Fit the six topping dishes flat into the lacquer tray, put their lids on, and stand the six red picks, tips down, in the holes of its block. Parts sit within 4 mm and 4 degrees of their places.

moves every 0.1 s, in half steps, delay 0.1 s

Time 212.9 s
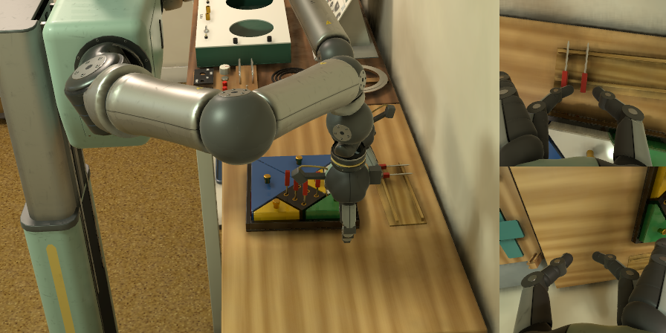C533 R536726533500600509499491600030t500475645i523602630m500523646r477603629e492635471 L565753622543590511509508401026t500523645i523397629m500480647r477397629e517654677

L498522504t500496500m500505500
L498520502t500496500m500505500
L498512502t500496500m500505500
L498502502500500498500t500496500m500505500
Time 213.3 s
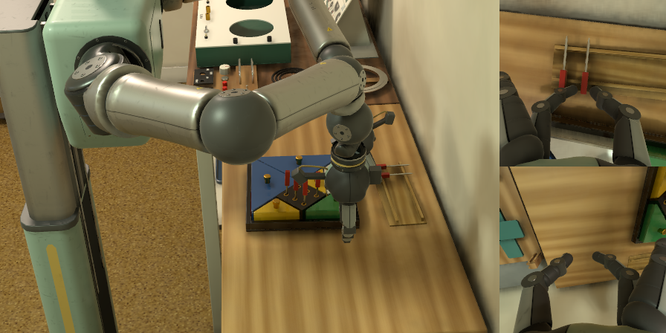C533 R536726533500600509499491600030t500475645i523602630m500523646r477603629e492635471 L565758622543590511508508401016t500519645i523397629m500486647r477397629e518657677

L498500502t500496500m500505500
Lt500496500m500505500
Lt500496500m500505500
Lt500499499m500504498
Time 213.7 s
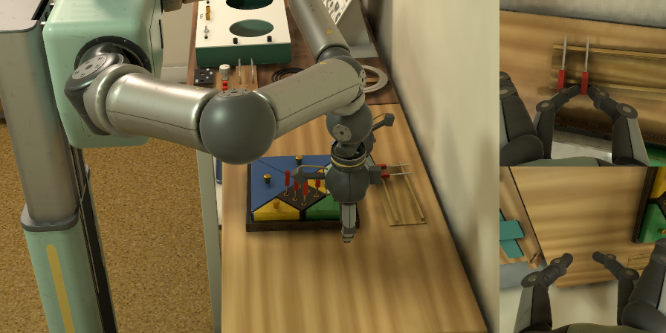C533 R536726533500600509499491600030t500475645i523602630m500523646r477603629e492635471 L565758622543589511508508401008t500515645i523397629m500490647r477397629e518657677

Lt500495498i500502502m500509495r500503503
Lt500491496i500506505m500515492r500506505
L498494502i500508506m500513494r500506505
L498478502t500495498i500507506m500507497r500506505
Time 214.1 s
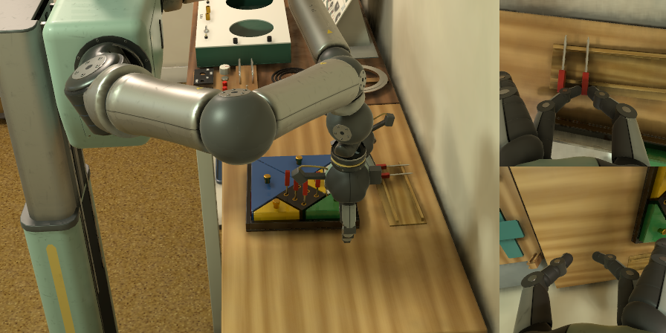C533 R536726533500600509499491600030t500475645i523602630m500523646r477603629e492635471 L565758622543589511508508401005t500515644i523401632m500492646r477401632e518657677

L496460500498500502500t500496499i500506505m500505498r500506505
L488438497492500508500i500507505r500507505
L474424495483500517500i500503502r500504503
L463428490468496530500m500507497
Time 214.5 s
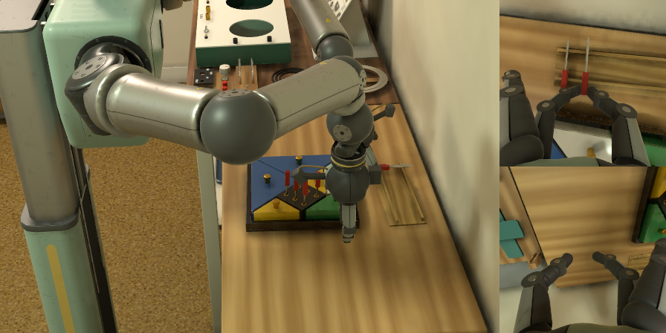C533 R536726533500600509499491600030t500475645i523602630m500523646r477603629e492635471 L563748621540592507508504400006t500515645i523409639m500491646r477408638e516650682

L451444487460492542500t500495498i500502501m500509497r500503502
L447454485453490545500t500493497i500504503m500510496
L447460481449486549500t500492497i500505503m500512495
L451466481451480551500t500491497m500513494r500503502
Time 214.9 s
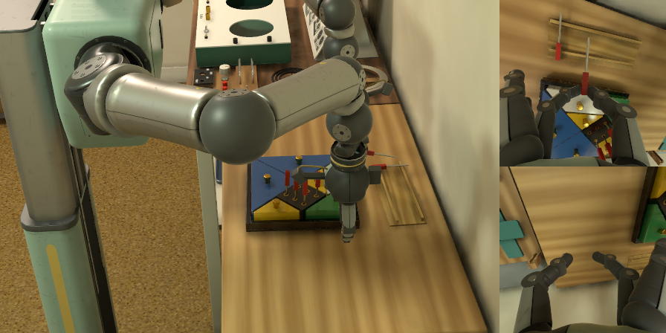C533 R536726533500600509499491600030t500475645i523602630m500523646r477603629e492635471 L552736617511597479518477404005t500515644i523411640m500492646r477411640e509651697

L455468479455476550500t500491496i500501500m500515493r500503502
L453470479457472552500i500502501e474536539
L457474482459468550500i500504502e474540539
L459478480463464550500
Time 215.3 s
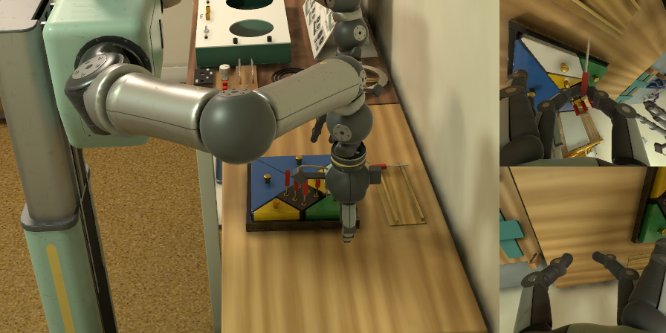C533 R536726533500600509499491600030t500475645i523602630m500523646r477603629e492635471 L542730612484583447548460422005t500514644i523415642m500492646r477414642e502658707

L457482480467462550500
L459484480471460550500i500503501
L461486480475456551500
L461490478479454551500i500503501r500499499
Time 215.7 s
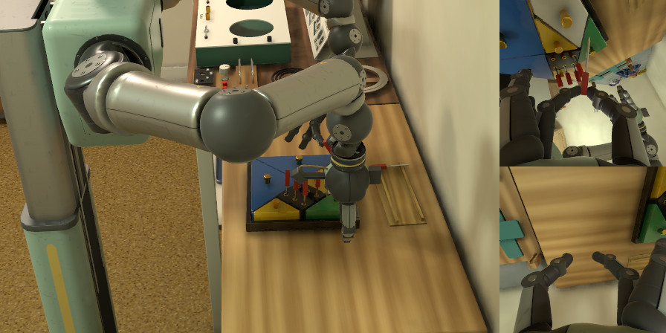C533 R536726533500600509499491600030t500475645i523602630m500523646r477603629e492635471 L533725607477560423582469451005t500514644i523419644m500492646r477414642e492671715

L463494478483456547500
L467504480490460543500t500492497i500502501m500513494r500501500
L475516485494468534500t500491496m500515493r500503501
L485520489497478522500t500493497m500512494r500504502
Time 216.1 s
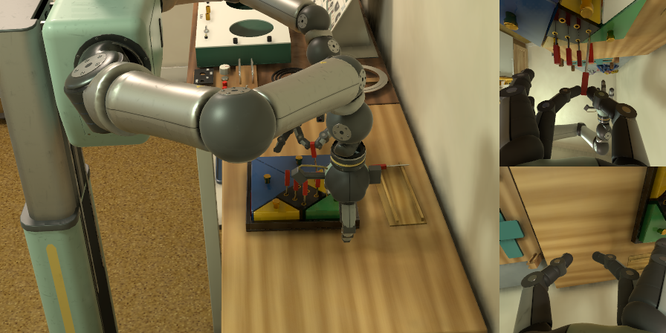C533 R536726533500600509499491600030t500475645i523602630m500523646r477603629e492635471 L526725602486546412598497483005t500514644i523422645m500492646r477415642e482680721

L492518496499490510500t500494498m500511495r500504502
L496510498500498502500t500497499m500506498r500504502
Li500497499r500502501
Li500495498r500499499
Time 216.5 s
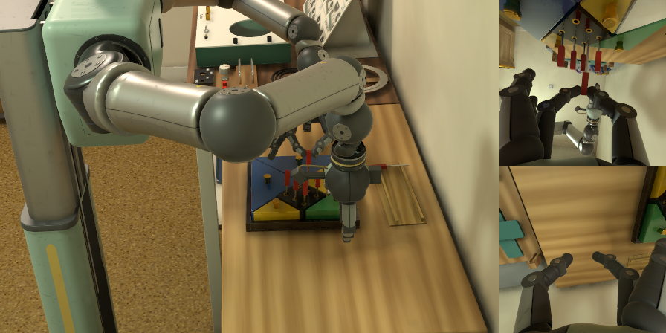C533 R536726533500600509499491600030t500475645i523602630m500523646r477603629e492635471 L525729601489544411599504490006t500515644i523422645m500491647r477419644e481682721

Li500495498r500497498
hold
hold
Li500498499
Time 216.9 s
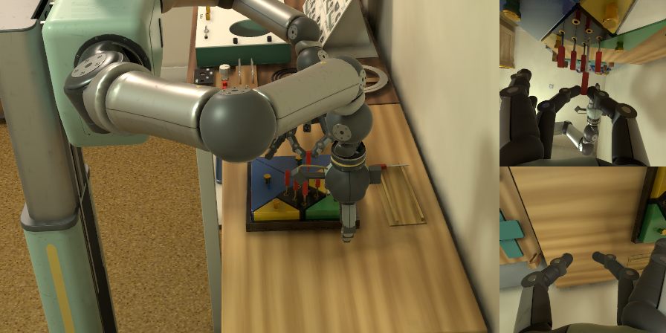C533 R536726533500600509499491600030t500475645i523602630m500523646r477603629e492635471 L525729601489544411599504490006t500515644i523416643m500491647r477417642e481682721

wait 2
L496498500500498500500
Li500498499r500499500
L494500500500498498500
L494504498
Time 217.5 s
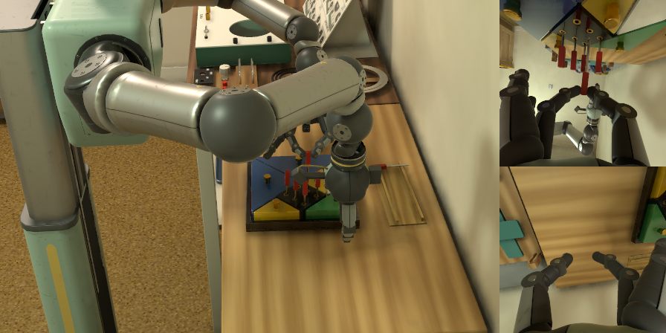C533 R536726533500600509499491600030t500475645i523602630m500523646r477603629e492635471 L525729601490544411600503491006t500515644i523414642m500491647r477416642e480682721

L496510498i500498499
L498514500
L498520500
L498522500i500498498
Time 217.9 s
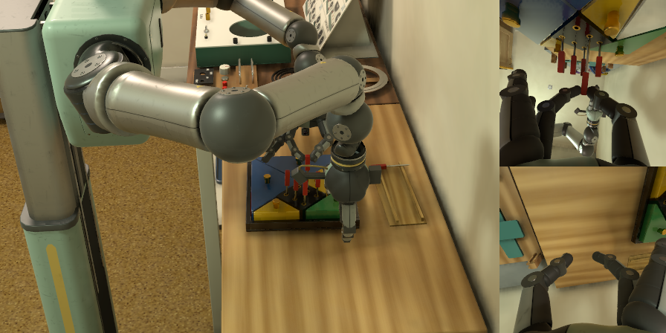C533 R536726533500600509499491600030t500475645i523602630m500523646r477603629e492635471 L524732601491544411600503491006t500515644i523412641m500491647r477416642e480683721

L498522500
L498520500
L500520500i500503501
L502518500500498502500
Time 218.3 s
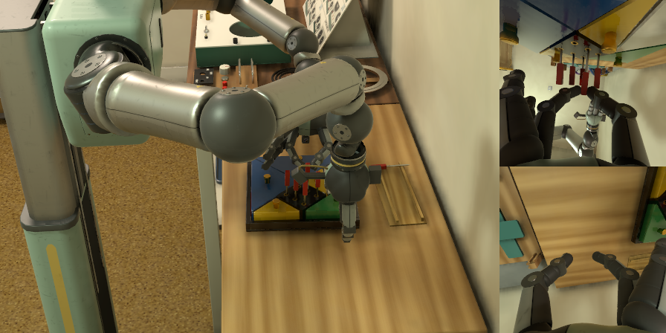C533 R536726533500600509499491600030t500475645i523602630m500523646r477603629e492635471 L525737601491544411600503491006t500515644i523412640m500491647r477416642e480685720

L502512500i500504502
L500504502
hold
hold
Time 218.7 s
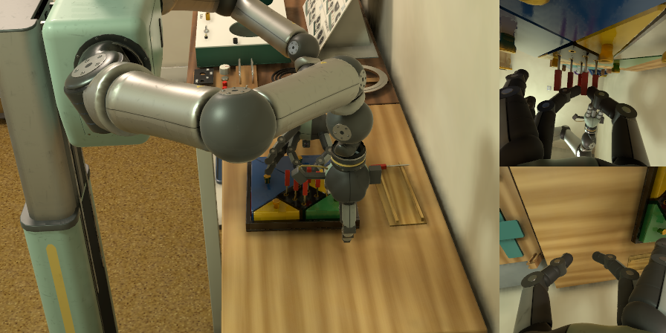C533 R536726533500600509499491600030t500475645i523602630m500523646r477603629e492635471 L525739601491544411600504492006t500515644i523415641m500491647r477416642e480686719

hold
L500500500t500497499m500505498
L500502500t500499500m500502500
Lt500501500m500499500
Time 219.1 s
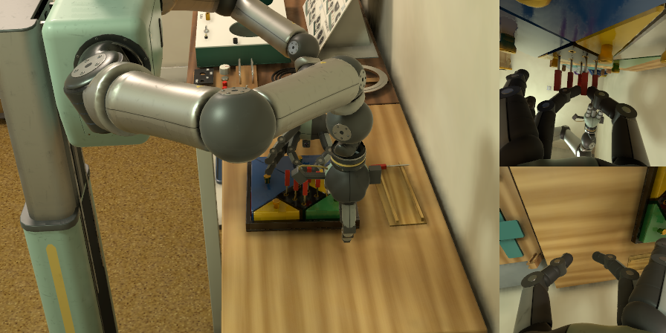C533 R536726533500600509499491600030t500475645i523602630m500523646r477603629e492635471 L525739601491544411600504492007t500515645i523415641m500491647r477416642e481686719

hold
Lt500501500
Lt500501500m500499500
L498498502t500504500m500497500
L498496504t500507500i500494497m500491500r500494496
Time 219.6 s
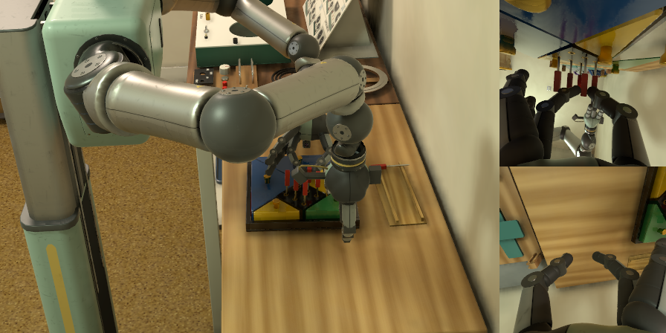C533 R536726533500600509499491600030t500475645i523602630m500523646r477603629e492635471 L525740601491544411600504492010t500516645i523415641m500489647r477416642e480686719

L498488506t500509500i500489494m500489499r500488492
L500474506500502498500i500487491r500487491
L504452508504502492500t500503500i500490492m500495500r500489492
L511438511511504483500i500496496r500492494
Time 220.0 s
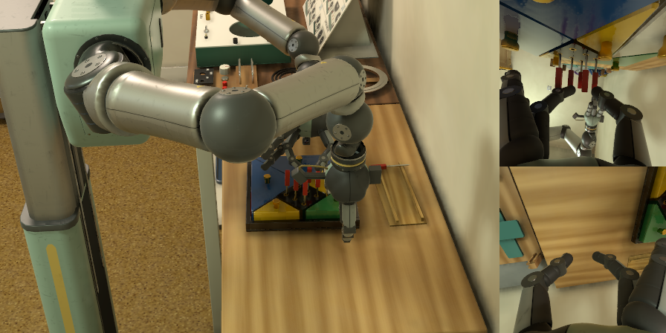C533 R536726533500600509499491600030t500475645i523602630m500523646r477603629e492635471 L525736602491545411600503491028t500524645i523404635m500479646r477404635e480683721

L521450517522510465500t500499500i500496496r500495496e522448505
L533470526533514450500
L540486530539518444500
L542494532543522444500r500498498
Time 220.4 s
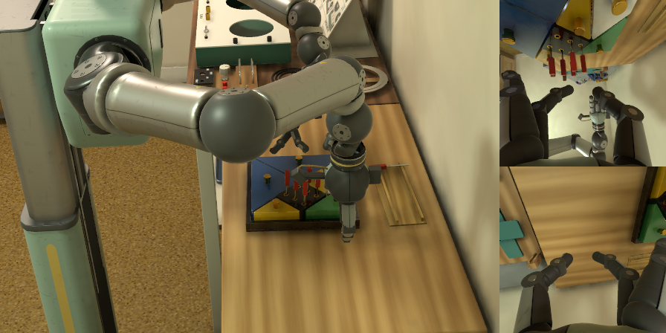C533 R536726533500600509499491600030t500475645i523602630m500523646r477603629e492635471 L532727607500562422595476481029t500524645i523404635m500478647r477399631e485672721

L544496533547526445500
L544498533549528447500
L542498532551530451500
L544498533555534451500
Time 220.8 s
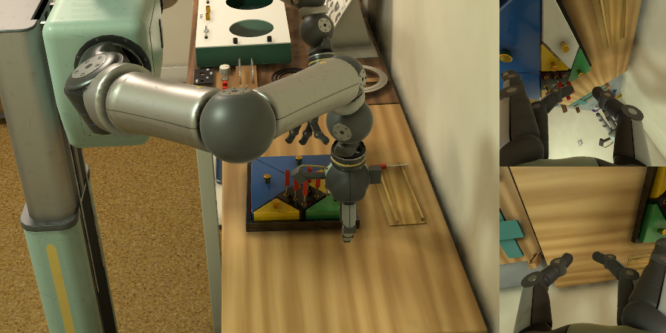C533 R536726533500600509499491600030t500475645i523602630m500523646r477603629e492635471 L542727615516583447573453450028t500524645i523404635m500478647r477399631e493663716

L544502533554534457500
L544506533556534461500e549460451
L542522532560534463500e549466441
L542540530562534465500e550462431
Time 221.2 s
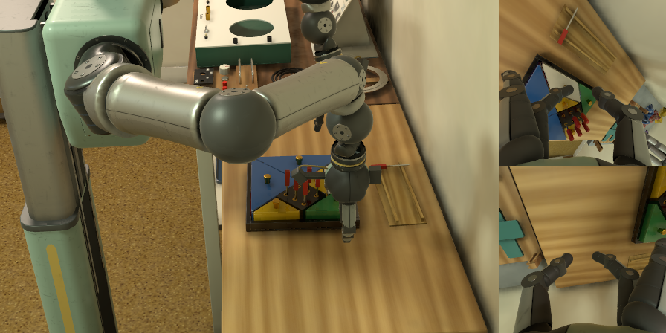C533 R536726533500600509499491600030t500475645i523602630m500523646r477603629e492635471 L553728623534591477540464416028t500524645i523404635m500478647r477399631e503655706

L540554530560534471500e550468425
L536560528555528479500e544480422
L527560522543520484500e536496432
L515562515527512489500e525518453
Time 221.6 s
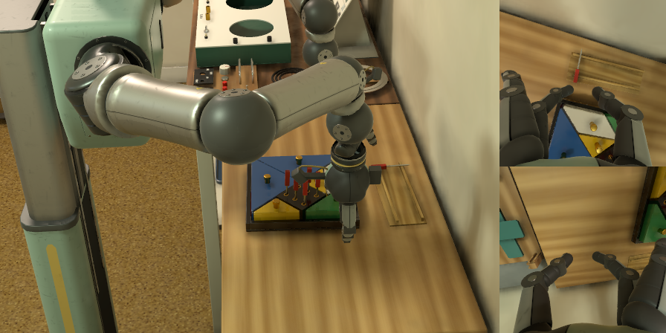C533 R536726533500600509499491600030t500475645i523602630m500523646r477603629e492635471 L563739630549587506514499401028t500524645i523404635m500478647r477399631e512650690

L504560508512504497500
L498552504
L496536500
L496520500
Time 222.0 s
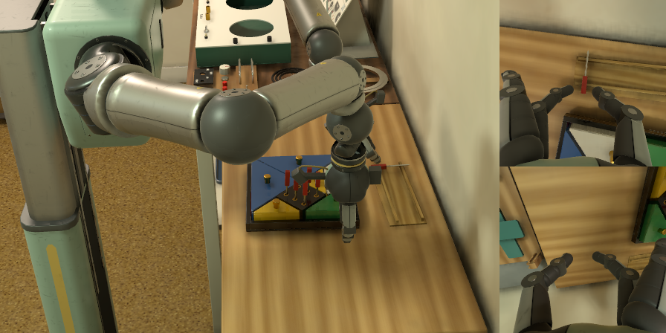C533 R536726533500600509499491600030t500475645i523602630m500523646r477603629e492635471 L564751631552585512510508401028t500524645i523404635m500478647r477399631e514656687

hold
L498500502
hold
hold
hold
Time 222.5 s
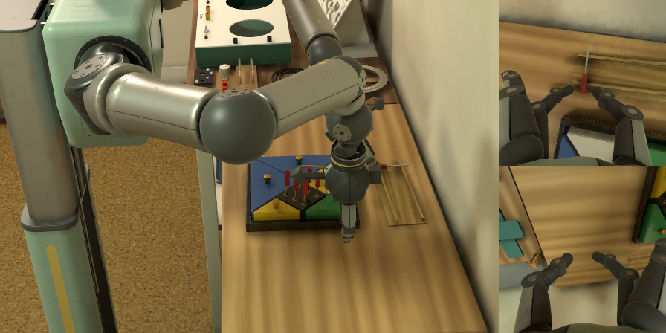C533 R536726533500600509499491600030t500475645i523602630m500523646r477603629e492635471 L564753631552585512510508401028t500524645i523404635m500478647r477399631e514656687

L498488502
L498476502
L498452500
L496434500
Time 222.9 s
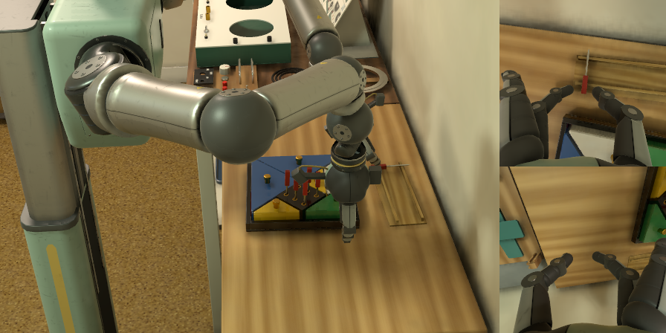C533 R536726533500600509499491600030t500475645i523602630m500523646r477603629e492635471 L564748631552585512510507401028t500524645i523404635m500478647r477399631e514653687

L494424500496498500500e494448508
L490424495492494504500e492436504
L479434487479484509500e487450513
L467454478465474516500e482480529
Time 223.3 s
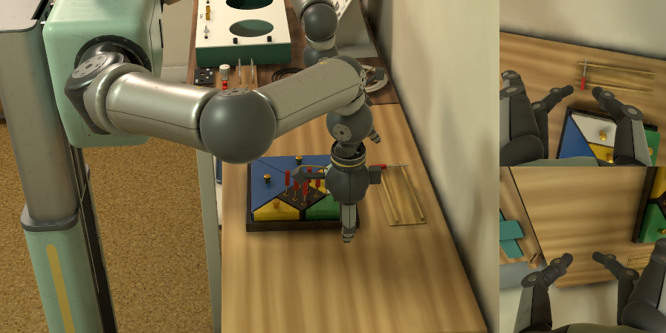C533 R536726533500600509499491600030t500475645i523602630m500523646r477603629e492635471 L562732629549587508516499401028t500524645i523404635m500478647r477399631e512641690

L458474472455464522500e480504541
L452488465448456527500e480518543
L450496463448454531500
L450498463450454535500
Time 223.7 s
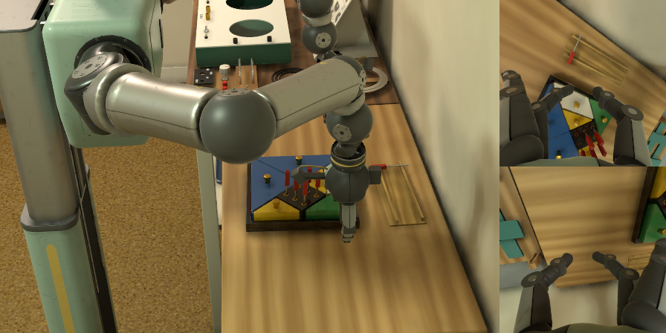C533 R536726533500600509499491600030t500475645i523602630m500523646r477603629e492635471 L552729622533594487548472417028t500524645i523404635m500478647r477399631e507644699

L448498463454454539500
L448498463456454542500e480546531
Re502496502 L450500461459454546500e480550529
L450500463461454550500
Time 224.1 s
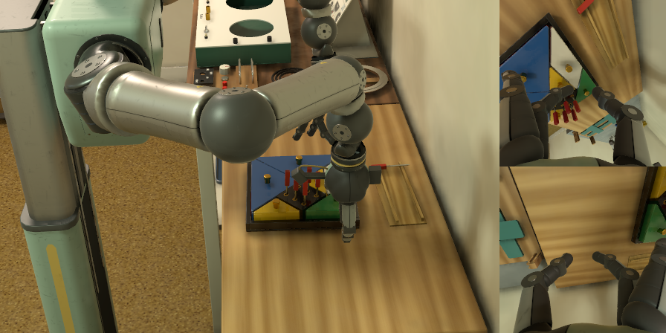C533 R536726533500600509499491600030t500475645i523602630m500523646r477603629e492634471 L540729612513592463582470452028t500524645i523404635m500478647r477399631e503653706

L450500463463454552500
L450500463467458552500
L454510465473464551500
L462518470477470545500
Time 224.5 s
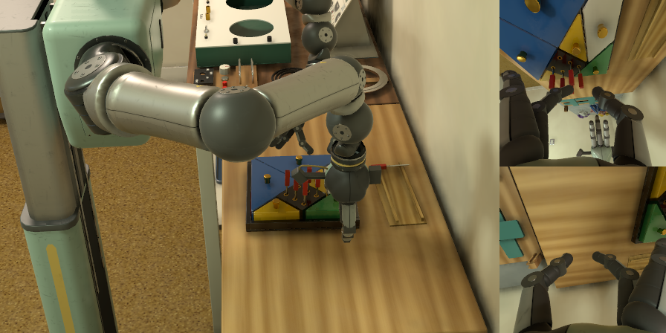C533 R536726533500600509499491600030t500475645i523602630m500523646r477603629e492634471 L530730604494582443599498486028t500524645i523404635m500478647r477399631e499663710

L473518480484480531500
L486510491493490516500
L494504498
hold
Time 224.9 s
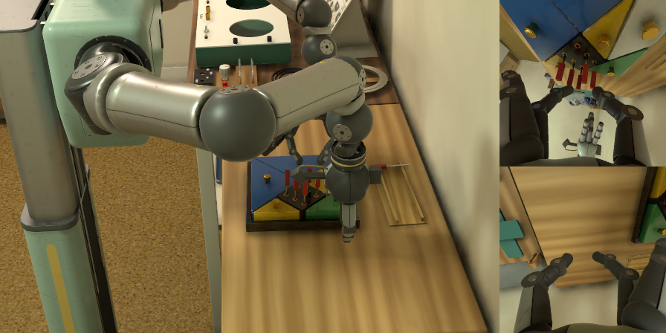C533 R536726533500600509499491600030t500475645i523602630m500523646r477603629e492634471 L526733601488576436599513496028t500524645i523404635m500478647r477399631e497668711

hold
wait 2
L496502500t500497500i500493494m500504500r500498498
L496506498t500495500m500505500
L496514498m500505500
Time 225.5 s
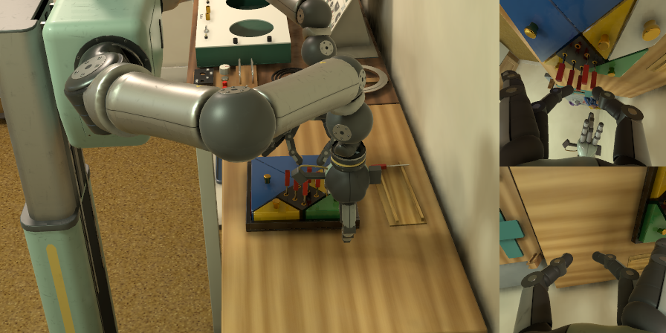C533 R536726533500600509499491600030t500475645i523602630m500523646r477603629e492634471 L526733601488576436599512496026t500523645i523402634m500479647r477399631e497669711

L498520498t500495500m500505500
L498518498t500495500m500505500
L498512500t500495500m500505500
Lt500495500m500505500
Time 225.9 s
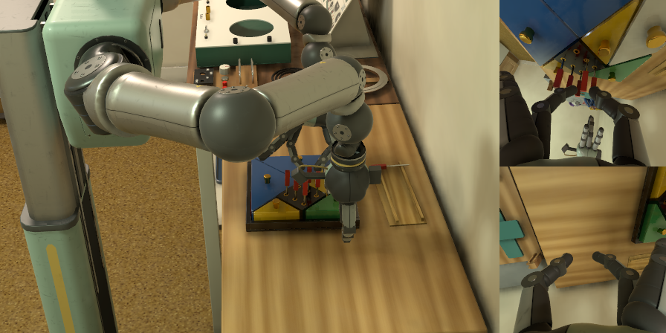C533 R536726533500600509499491600030t500475645i523602630m500523646r477603629e492634471 L526737600488576436599512496014t500517645i523399631m500485647r477400631e497671710

Lt500495500m500505500
Lt500495500m500506500
Lt500499500m500503499
Lt500496498i500500499m500509496r500499499
